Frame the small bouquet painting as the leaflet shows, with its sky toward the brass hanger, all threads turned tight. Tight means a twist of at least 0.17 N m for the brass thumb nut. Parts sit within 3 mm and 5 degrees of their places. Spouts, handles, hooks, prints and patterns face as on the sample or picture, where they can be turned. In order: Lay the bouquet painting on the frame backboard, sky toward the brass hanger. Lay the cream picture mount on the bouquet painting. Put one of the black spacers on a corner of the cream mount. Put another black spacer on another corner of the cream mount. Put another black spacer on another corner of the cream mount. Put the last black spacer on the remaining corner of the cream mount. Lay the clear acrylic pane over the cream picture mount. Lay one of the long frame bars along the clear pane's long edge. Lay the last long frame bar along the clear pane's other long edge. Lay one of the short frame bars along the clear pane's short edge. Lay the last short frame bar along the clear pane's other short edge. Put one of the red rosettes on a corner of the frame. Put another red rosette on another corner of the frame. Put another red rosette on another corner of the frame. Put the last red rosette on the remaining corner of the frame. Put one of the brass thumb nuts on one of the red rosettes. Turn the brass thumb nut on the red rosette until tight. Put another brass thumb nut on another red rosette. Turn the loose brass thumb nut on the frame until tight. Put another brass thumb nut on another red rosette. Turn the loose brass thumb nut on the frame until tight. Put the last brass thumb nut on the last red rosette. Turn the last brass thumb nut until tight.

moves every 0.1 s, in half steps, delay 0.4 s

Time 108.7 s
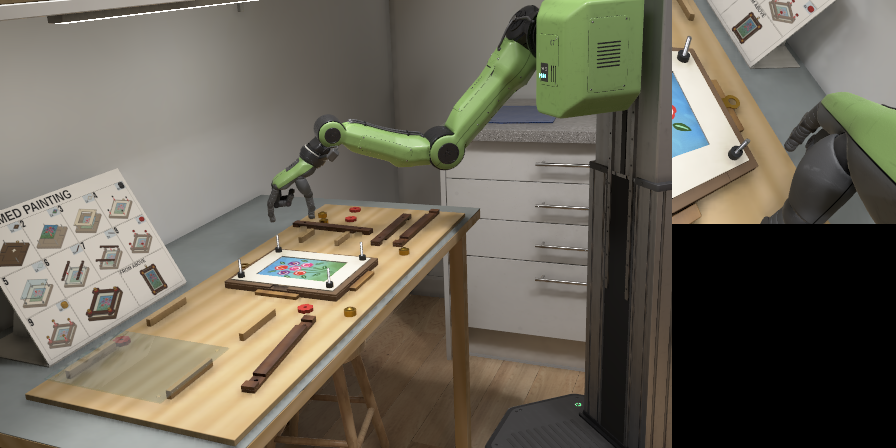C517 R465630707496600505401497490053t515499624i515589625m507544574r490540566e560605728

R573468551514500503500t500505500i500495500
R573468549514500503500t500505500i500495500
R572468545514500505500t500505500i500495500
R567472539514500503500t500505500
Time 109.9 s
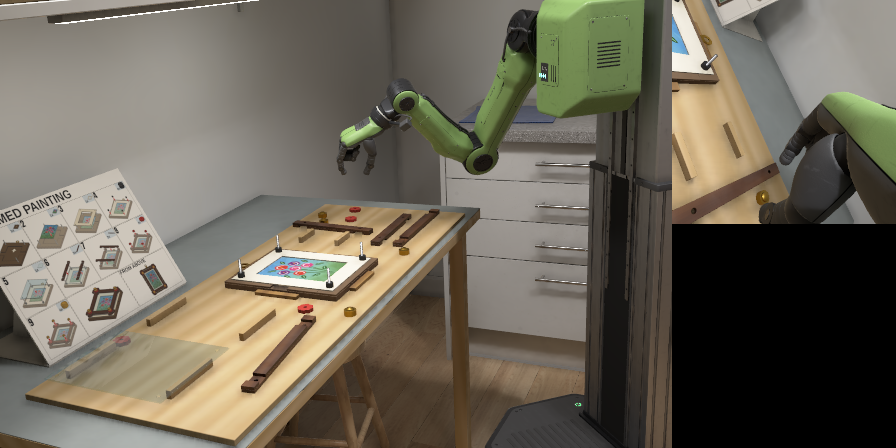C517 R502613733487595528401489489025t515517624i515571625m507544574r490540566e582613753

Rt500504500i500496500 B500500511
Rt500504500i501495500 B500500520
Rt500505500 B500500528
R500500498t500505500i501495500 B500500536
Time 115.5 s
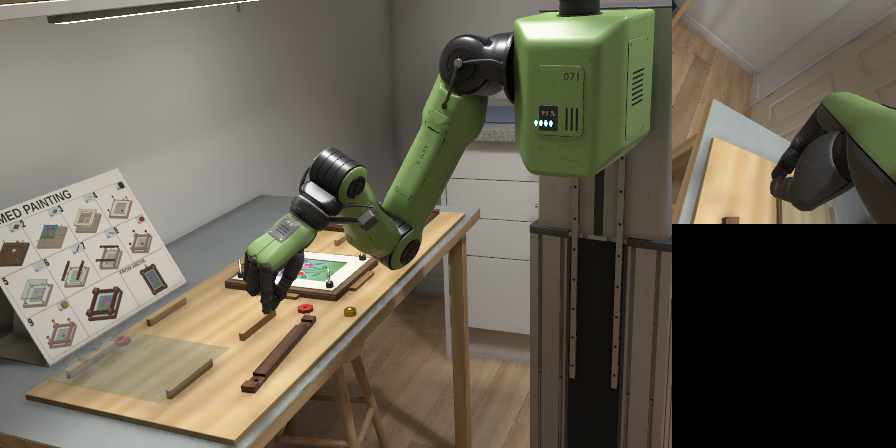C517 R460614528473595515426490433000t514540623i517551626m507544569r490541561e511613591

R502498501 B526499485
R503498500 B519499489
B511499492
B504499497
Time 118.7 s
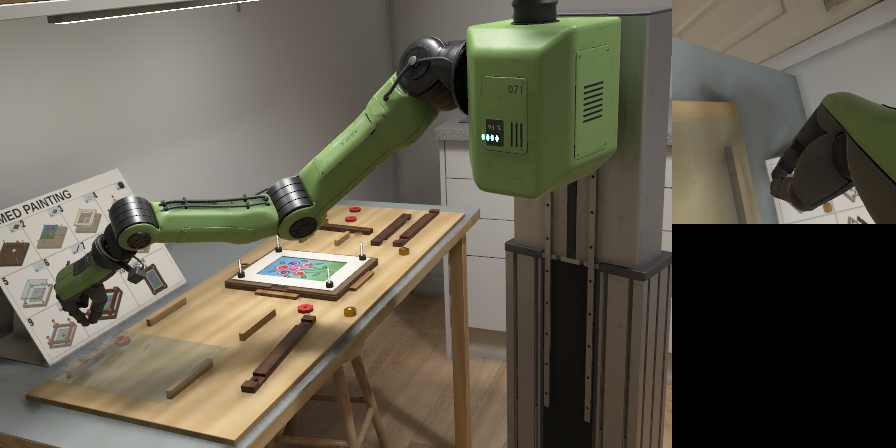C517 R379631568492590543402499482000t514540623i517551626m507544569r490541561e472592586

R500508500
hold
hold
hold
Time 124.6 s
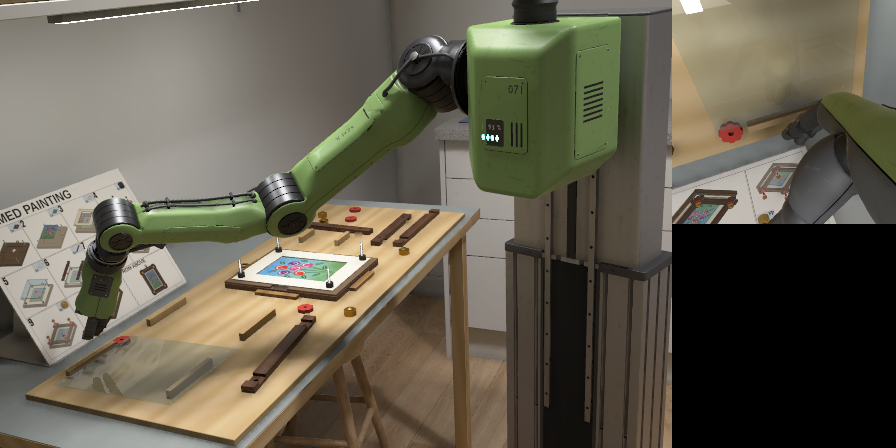C517 R383627580453538580490588453096t515488623i523602625m506607625r490540566e470590581

R500492500514474483500
R500496500
hold
R500500500500500500500
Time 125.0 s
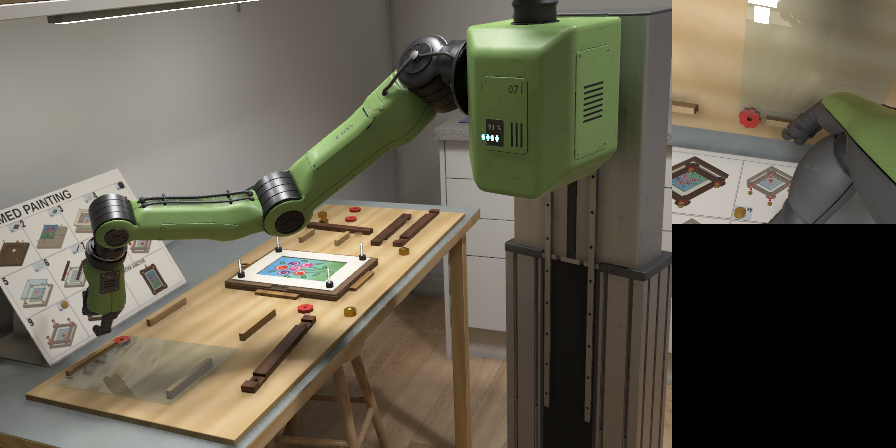C517 R382625580437536569521593471096t515488623i523602625m506607625r490540566e469589580

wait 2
B497500498
B488500490
B476500479
R506496506 B463501468
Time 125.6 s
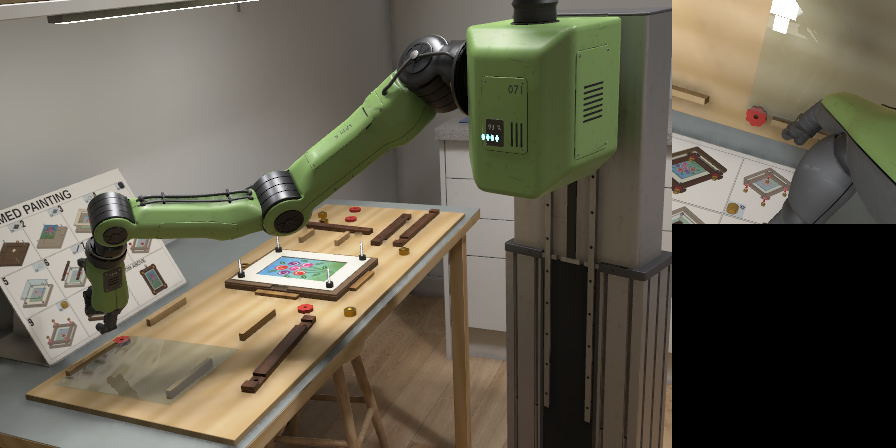C517 R382624580435536566527593475096t515488623i523602625m506607625r490540566e469589580

B452502458
R503496507 B444503452
R501498503500500500500 B439503450
B437503449
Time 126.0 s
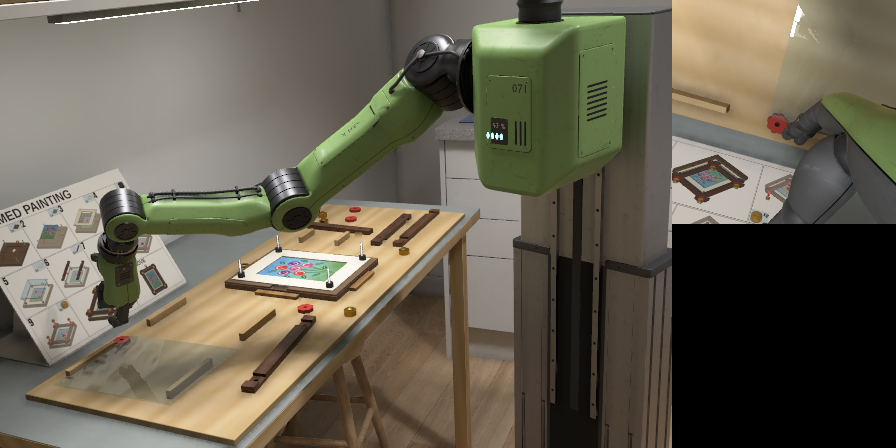C517 R389625595438536570525593474096t515488623i523603625m506607625r490540566e477589592

B437503449
B439503450
B445503455
R503500499 B453502461
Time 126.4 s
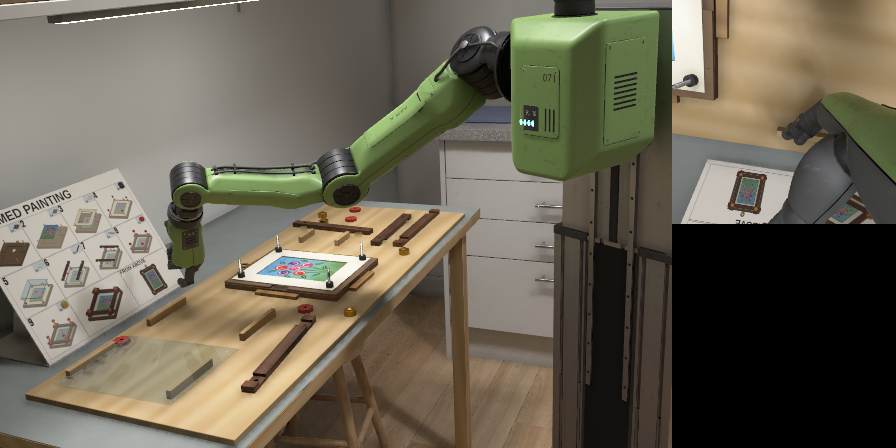C517 R417624641449537578521593470096t515488623i523603625m506607625r490540566e503589623

B463502471
B475501481
R497500495 B488501492
R495502493 B497501503
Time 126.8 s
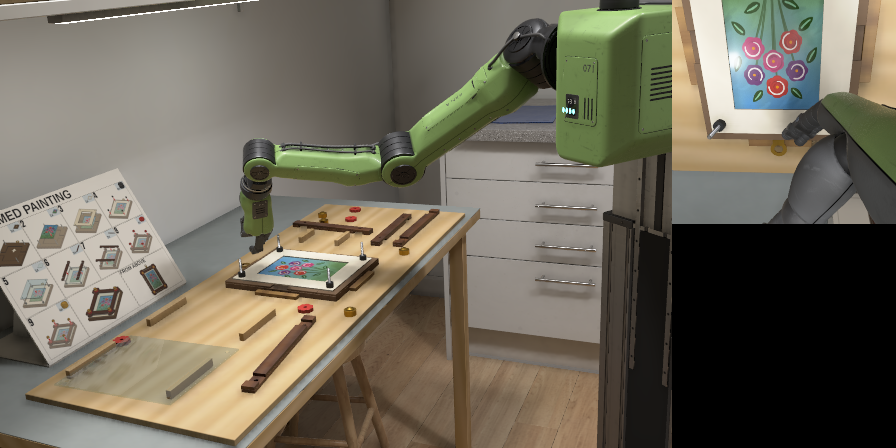C517 R450624679461537584517593467096t515488623i523603625m506606626r490540566e531589649

B501501514
B501501526
R500498498500500500500 B500501537
B499501548
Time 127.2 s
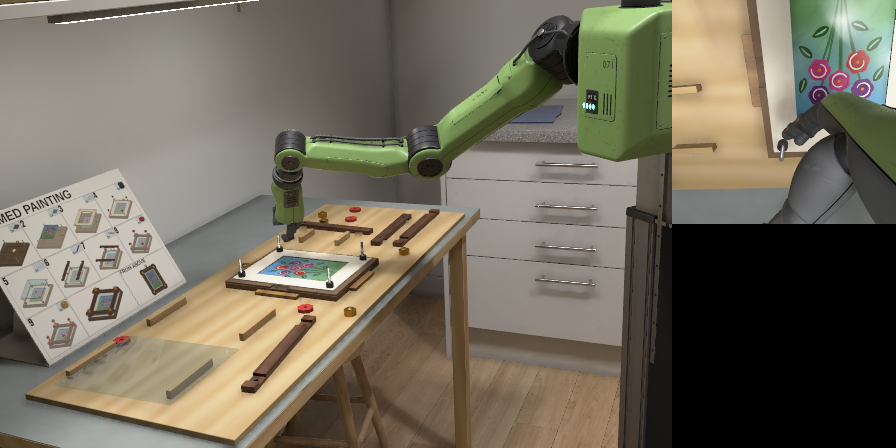C517 R459624687463537586516593467096t515488623i523603625m506606626r490540566e539589655

B499501558
R499500497 B500501567
R500500496 B500501572
B500501575
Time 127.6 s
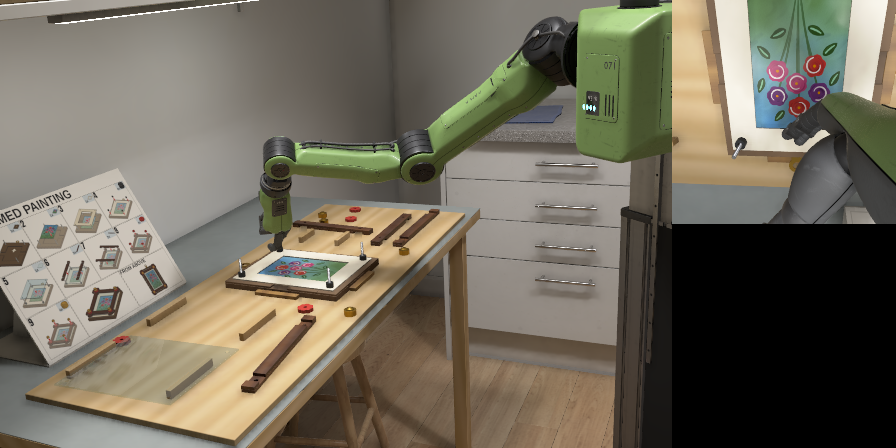C517 R449624668455537581519593468096t515488623i523603625m506606626r490540566e533589645

B500501577
B500501577
B499501575
B499501571
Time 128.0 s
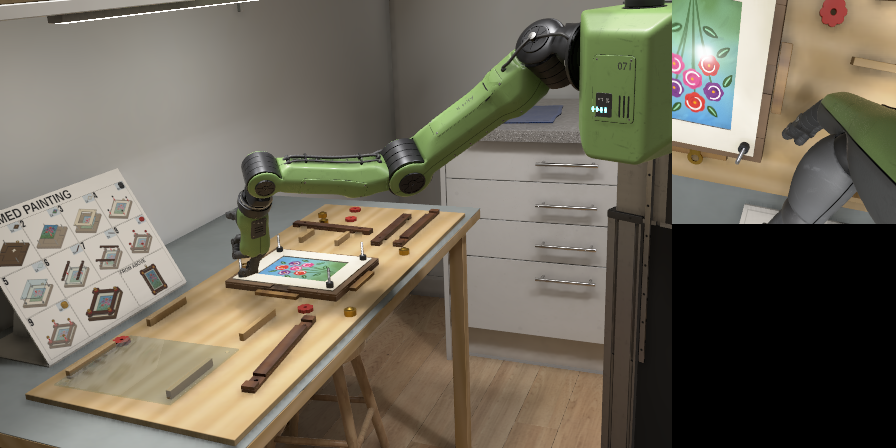C517 R438624627439537570525593473096t515488623i523603625m506606626r490540566e525589622

B500501564
B500501556
R499500501 B499501546
B499501535
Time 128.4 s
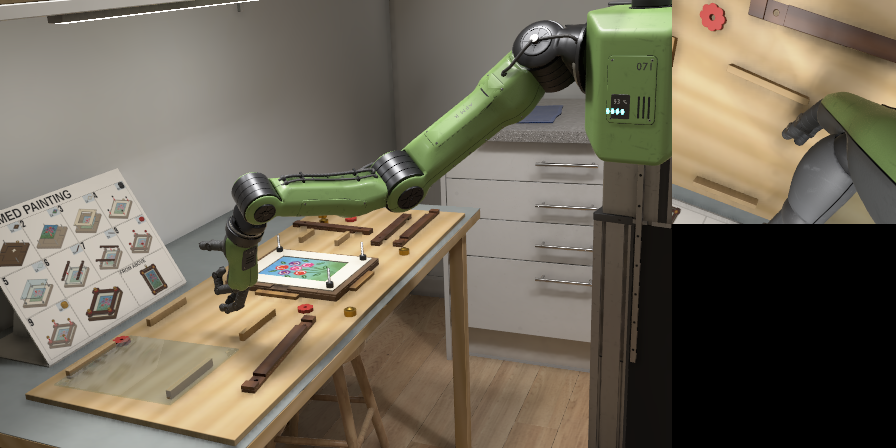C517 R435624582424537554531593480096t515488623i523603625m506606626r490540566e521589597

B500501524
B500501512
R498500501
hold
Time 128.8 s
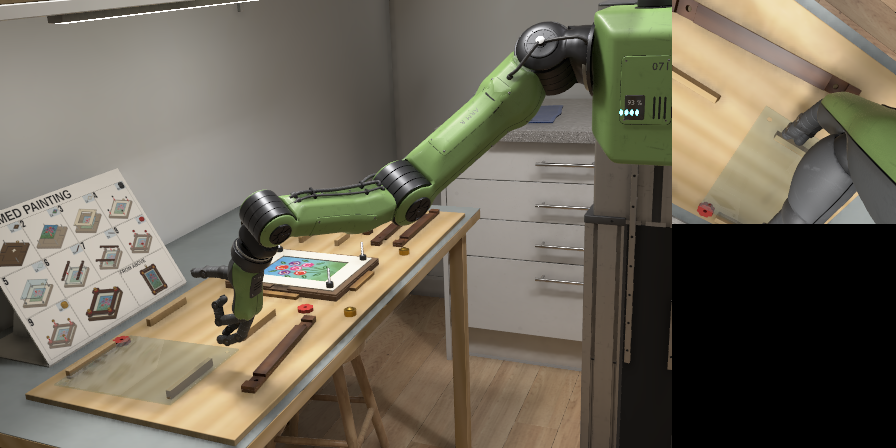C517 R439624553417537543533593484096t515488623i523603625m506606626r490540566e522589581

hold
hold
hold
B500500500
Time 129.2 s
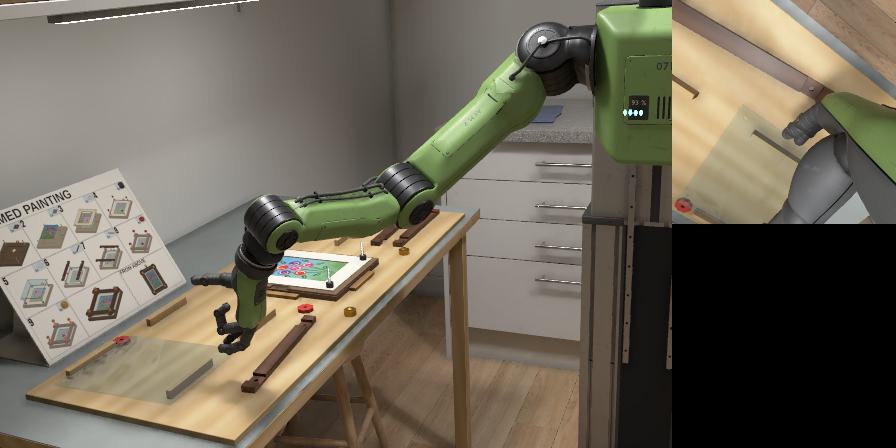C517 R439624549417537541534593485096t515488623i523603625m506606626r490540566e522589578

hold
hold
R504510509501502502500
R507522517i500502499
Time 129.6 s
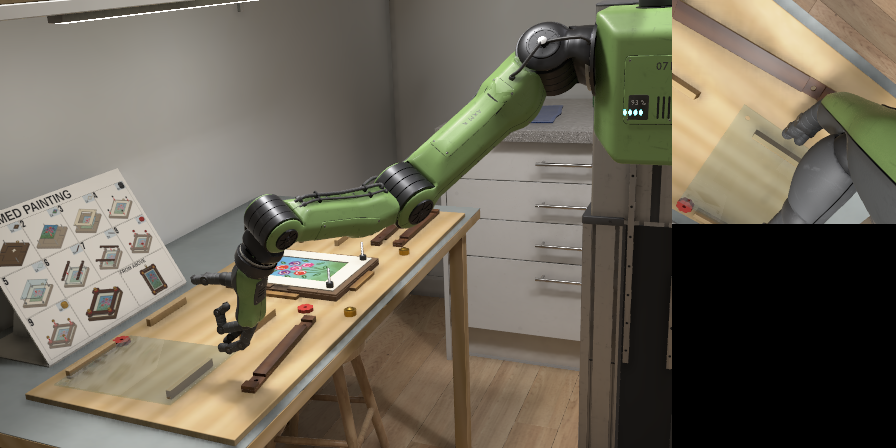C517 R439624550417537541534593485096t515488623i523604625m506606626r490540566e522589578

R505530514
R502528506
R503518500
hold
hold
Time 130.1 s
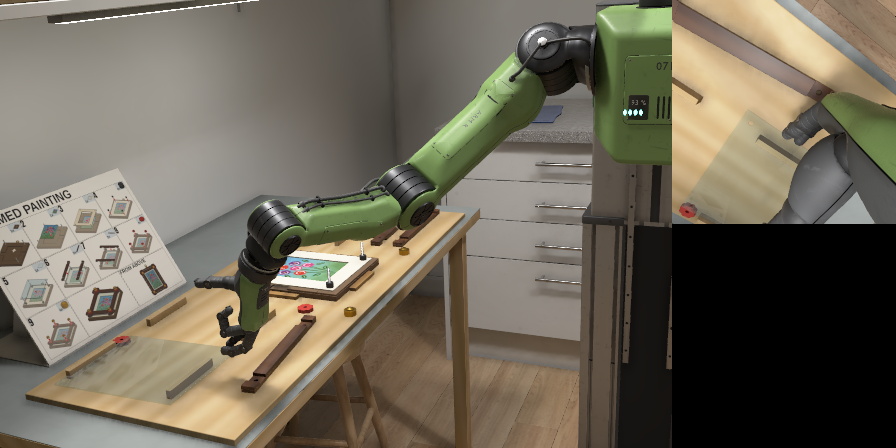C517 R440628552417536542532593486096t515488623i523602625m506606626r490540566e523591580

R500500500
hold
hold
hold
hold
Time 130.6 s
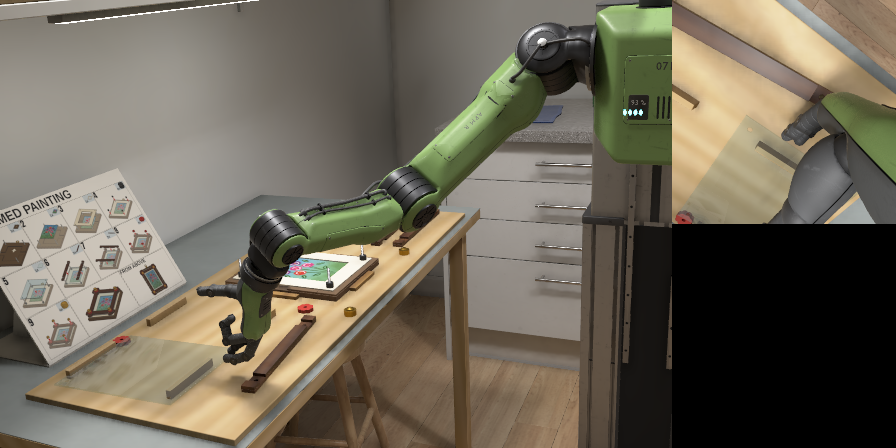C517 R441631552417536542533593485096t515488623i523601626m506606626r490540566e523591580

R497508502499504498500
R492518503498508497500
R491526502498504497500
R491530502
R491526504
R489516506498498501500
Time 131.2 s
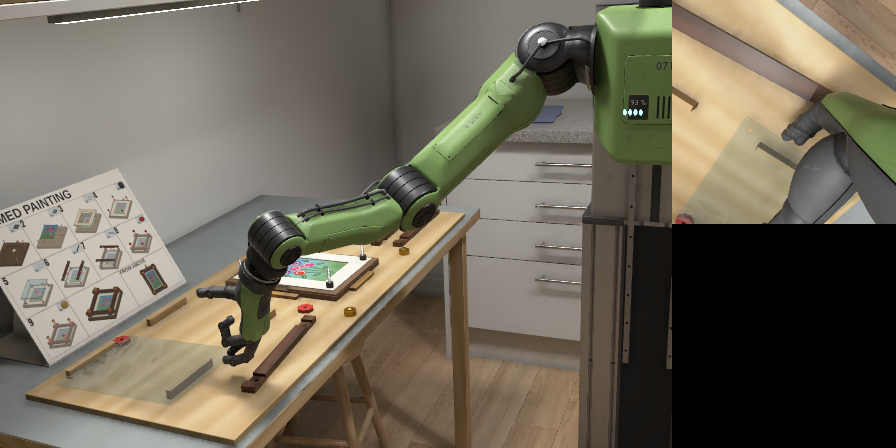C517 R440633553418537544534593484096t515488623i523601626m506606626r490540566e523590579

R486508505
R485502506
R485500506
R488500507i501505498
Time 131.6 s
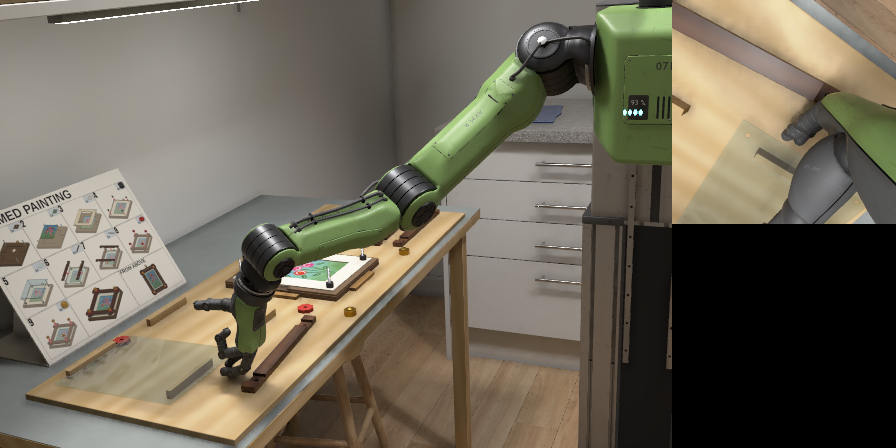C517 R438638554418538543534592483096t515488623i523601626m506606626r490540566e523590578

R492500503i501504499
R496498501i501504499
Ri500504499
Ri500501499
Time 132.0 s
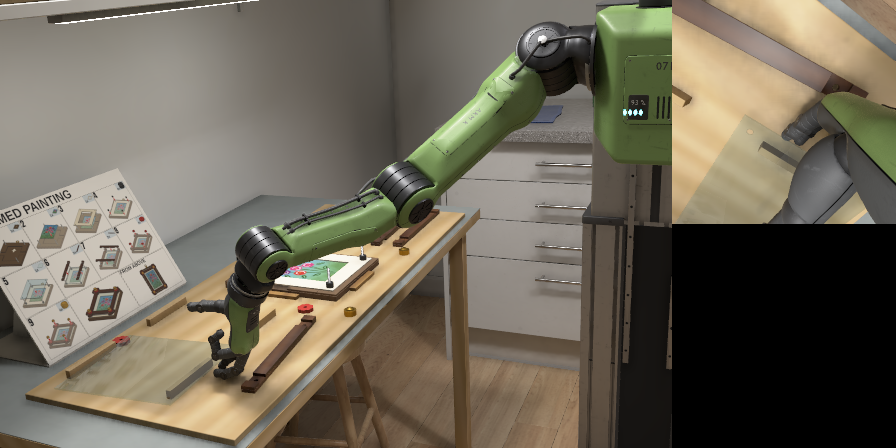C517 R435638555418538543534592483096t515488623i523602625m506606626r490540566e521588577

Rt500502501i500499500m500499500
Rt500515502i500491501m500491500
R500500500t500517502i500484502m500488500
Ri500485501m500489500
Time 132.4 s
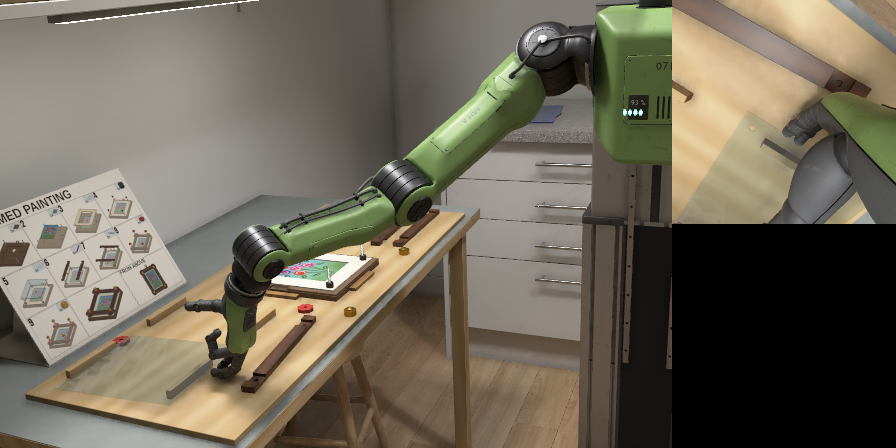C517 R434638555418538543534592482096t515488623i524606624m506606626r490540566e521587576

Rt500509499i500501500m500489499
Rt500510500m500488500
Rt500513500m500488500
Rt500504500i500496500m500499500
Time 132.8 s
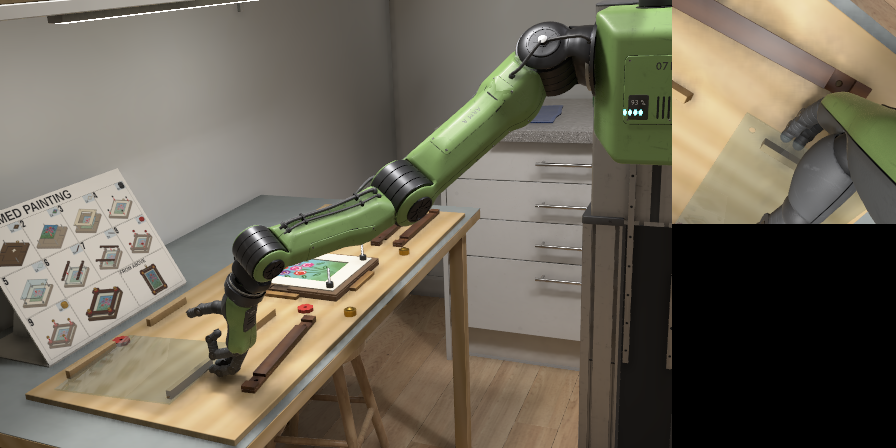C517 R434638555418538543534592483075t515504625i524593626m506595626r490540566e521587576

Rt501514498i499487501m500497499r500501498
Rt502525494i499481501m500491498r500500497
Rt503534490i499480500m500484497r500500497
Rt502524492r500500497
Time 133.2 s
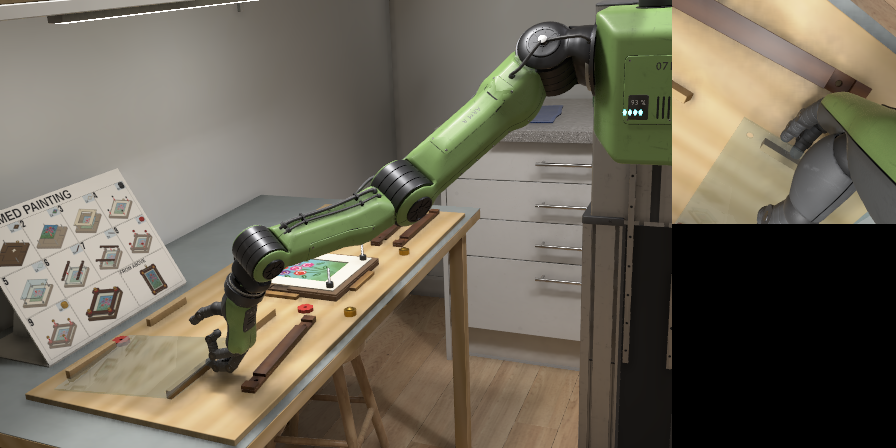C517 R434638555418538543534592483061t515515625i524598625m506585625r490540566e521587576

Rt502522491i499480495m500480495r500500497
Rt497474508i501499500m500500503r500500503
R498498501
Rt497467509i502509502m500509505
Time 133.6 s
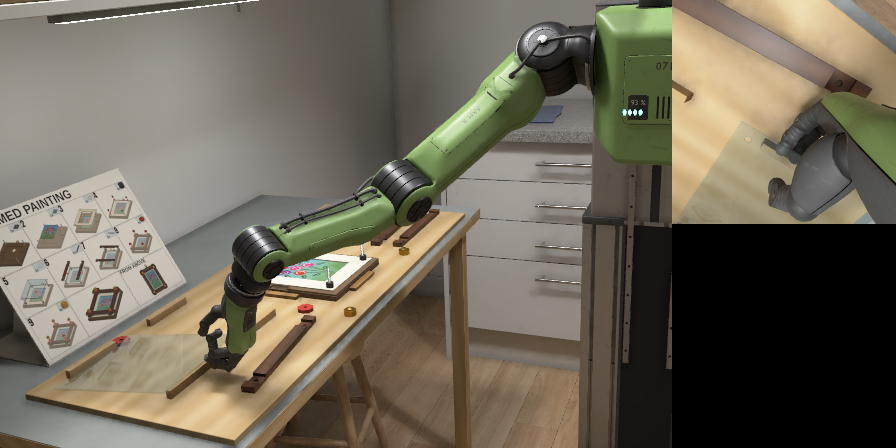C517 R434638555418538543534592483014t518545617i523575626m506574623r490540563e521587576

Rt499487502i501503500m500505502
R498500501
Rm500501500
R497498500t500501500m500498499
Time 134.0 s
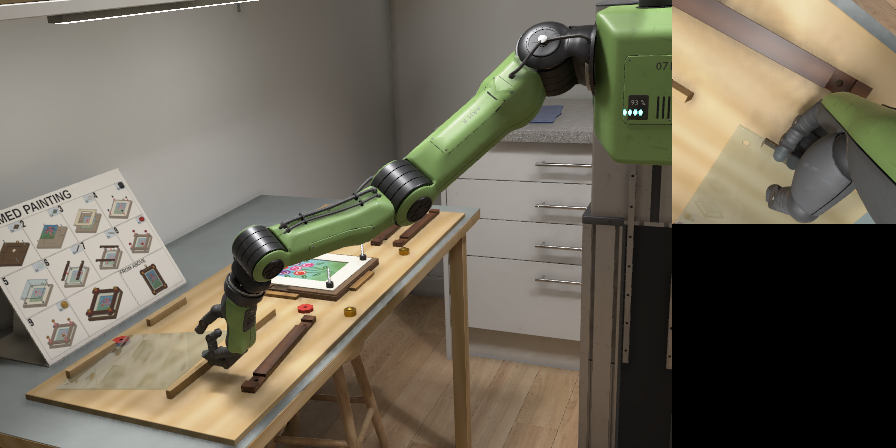C517 R434638555418538543534592483037t515523624i524574626m506575626r490540565e521587576

R496498501i499498500
Rm500498499
R498500501m500498499
R497500502m500498499
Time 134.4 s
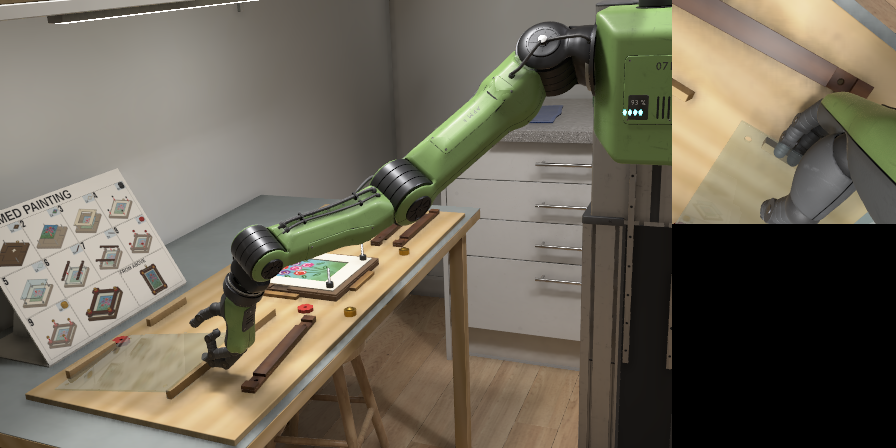C517 R433638555418538543534592482043t515519625i524576625m506577627r490540566e521587576

Rm500498499
R496498501
Rm500499499
R497498502500500500500
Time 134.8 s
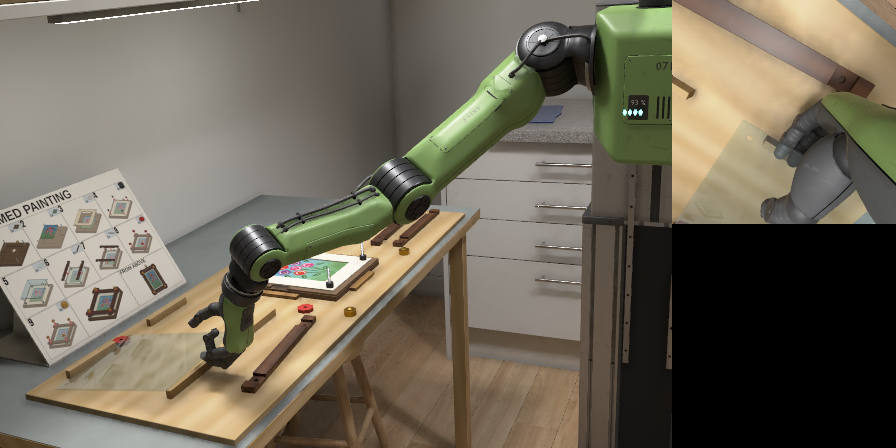C517 R433638556418538543534592482040t515519625i523574626m506575626r490540566e520586576

R497500502
hold
R498500501
R497500502
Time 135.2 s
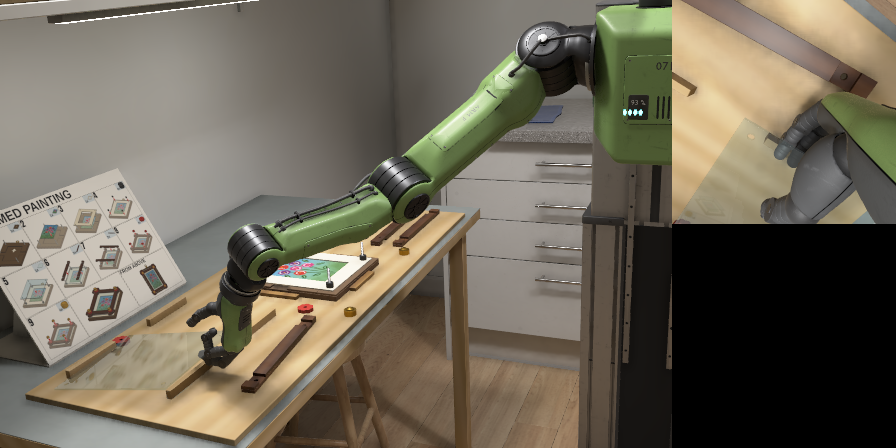C517 R432638556418538543534592482040t515519625i523574625m506575625r490540566e520585576

hold
R496498501500498500500
hold
R498500501m500499501
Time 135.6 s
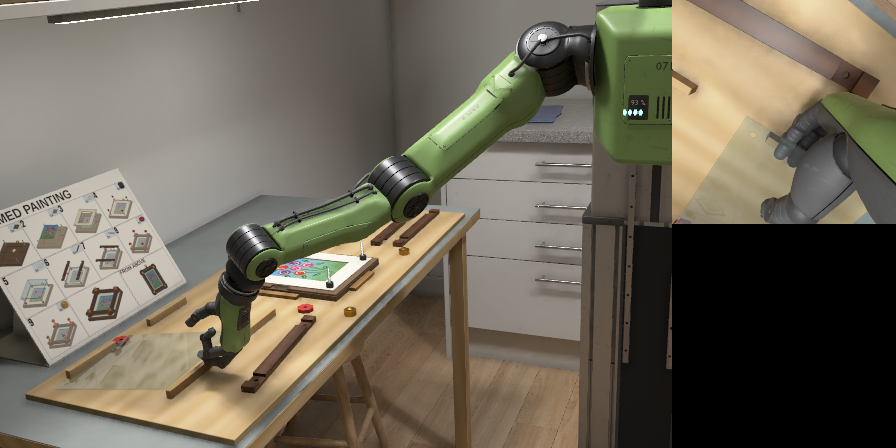C517 R431638557418539543534592482040t515519625i523574625m506575625r490540566e520585575

hold
hold
R500498500i501500500m500498500
hold
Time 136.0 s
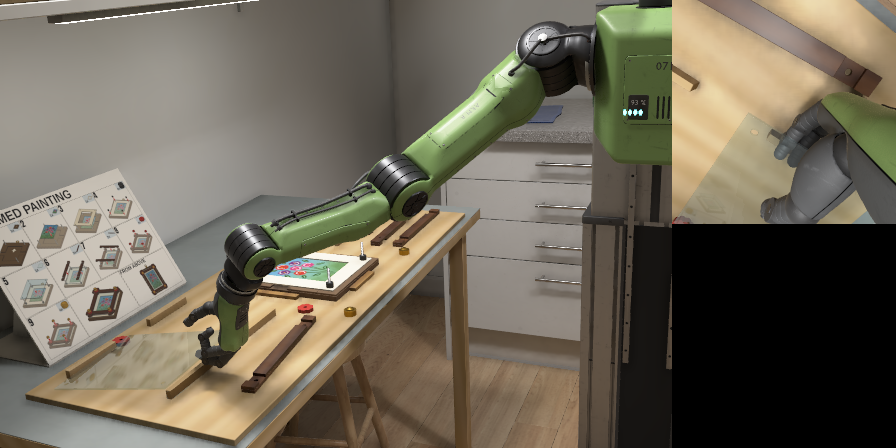C517 R430638557418538542534592483040t515519625i523574625m506575625r490540566e519584575

hold
Rt501511500
Rt503524498
Rt505534489
Rt506536484
Rt506533480
Rt505525482
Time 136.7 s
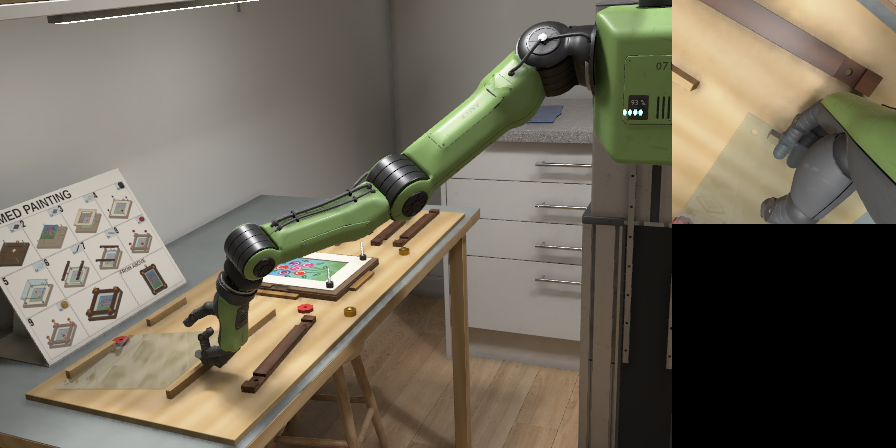C517 R430638557418539542534592483035t515524625i524574626m506574626r490540566e519584575

Rt504520482
Rt504520478
Rt504519480
Rt503516483m500492498
